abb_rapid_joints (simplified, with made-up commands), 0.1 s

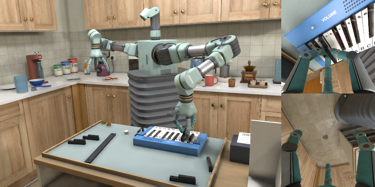R joints 102 56 -79 126 -118 128 117, 375 -252 277, 0 0 -100, 0 100 0, 142, tips 0 -82 147, 71 41 147, -71 41 147. L joints 72 121 -100 115 -109 81 -76, 116 571 78, -7 -12 -99, 72 -70 4, 13, tips 0 16 146, 12 -7 145, -12 -7 145. Torso joints 428. Base. Camera 618 1488 505, -30 -93 -23, -95 32 -4
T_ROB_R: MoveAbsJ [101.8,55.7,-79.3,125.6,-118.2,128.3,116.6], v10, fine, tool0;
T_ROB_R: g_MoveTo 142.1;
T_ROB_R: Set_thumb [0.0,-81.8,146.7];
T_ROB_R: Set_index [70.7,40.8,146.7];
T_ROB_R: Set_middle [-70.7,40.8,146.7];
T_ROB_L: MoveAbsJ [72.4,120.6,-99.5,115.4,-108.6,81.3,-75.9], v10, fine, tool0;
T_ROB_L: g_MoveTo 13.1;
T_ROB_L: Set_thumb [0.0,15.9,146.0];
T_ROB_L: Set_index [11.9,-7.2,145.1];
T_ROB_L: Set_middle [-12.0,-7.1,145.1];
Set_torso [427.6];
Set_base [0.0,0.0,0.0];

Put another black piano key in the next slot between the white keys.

T_ROB_L: MoveAbsJ [72.8,120.2,-101.1,115.1,-108.9,79.8,-75.1], v80, fine, tool0;
T_ROB_L: g_MoveTo 0.0;
T_ROB_L: Set_thumb [0.0,9.8,143.2];
T_ROB_L: Set_index [11.7,-3.4,144.1];
T_ROB_L: Set_middle [-11.8,-3.4,144.1];
Set_base [0.1,0.0,0.0];
